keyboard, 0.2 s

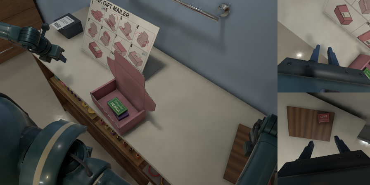R 353 629 197, 18 98 -4, -15 -1 -99, 69. L -355 638 660, 13 90 42, 95 0 -30, 26. Base. Camera 771, 0 80 59, 100 0 0

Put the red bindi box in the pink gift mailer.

R> d48 f20 s15 e5 l2
